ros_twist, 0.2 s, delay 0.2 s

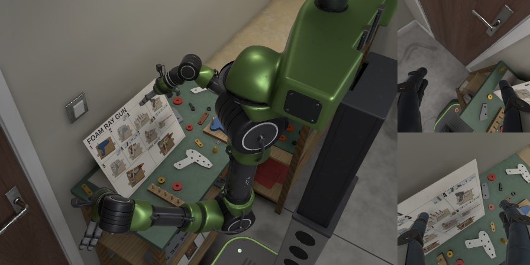R 594 -93 273, 44 -23 -87, -46 -89 0, 126, tips 0 -75 146, 12 74 147, -12 74 147. L 424 462 285, 45 21 -87, 61 -78 13, 126, tips 0 75 145, 12 -74 147, -12 -74 147. Base. Camera -130 781 1281, 36 -58 -73, -83 -55 3

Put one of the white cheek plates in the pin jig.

right_twist: {linear: {x: -0.006, y: -0.004, z: 0.003}, angular: {x: 0.00, y: 0.00, z: 0.00}}
right_gripper: {position: 0.126}
right_thumb: {thumb_x: 0.000, thumb_y: 0.000, thumb_z: 0.000}
right_index: {index_x: 0.000, index_y: 0.000, index_z: 0.000}
right_middle: {middle_x: 0.000, middle_y: 0.000, middle_z: 0.000}
left_twist: {linear: {x: -0.007, y: -0.003, z: 0.004}, angular: {x: 0.00, y: 0.00, z: 0.00}}
left_gripper: {position: 0.126}
left_thumb: {thumb_x: 0.000, thumb_y: 0.000, thumb_z: 0.000}
left_index: {index_x: 0.000, index_y: 0.000, index_z: 0.000}
left_middle: {middle_x: 0.000, middle_y: 0.000, middle_z: 0.000}
cmd_vel: {linear: {x: -0.004, y: -0.002}, angular: {z: 0.00}}
